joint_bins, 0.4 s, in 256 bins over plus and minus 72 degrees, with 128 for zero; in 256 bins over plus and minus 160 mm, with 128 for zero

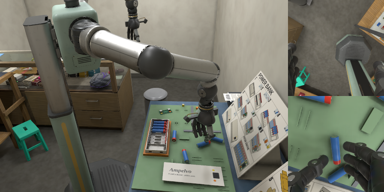R joints 88 70 -111 95 -66 -2 24, 467 -464 63, 0 1 -100, -2 100 1, 25, tips 0 -22 145, 23 21 146, 0 21 146, -23 21 147. L joints -27 133 30 130 -61 25 -113, 415 298 302, 0 0 -100, 0 -100 0, 126, tips 0 76 145, 23 -74 147, 0 -74 147, -23 -74 147. Torso joints 790. Base. Camera 0 -1123 735, 26 83 -50, 94 -34 -7

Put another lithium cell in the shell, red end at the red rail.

127 127 128 126 129 128 128 52 128 128 128 128 128 128 128 128 128 128 128 128 128 128 128 128 128 128 128 255 128 128 128 128 128 128 128 128 128 128 128 128 128 128 128 128
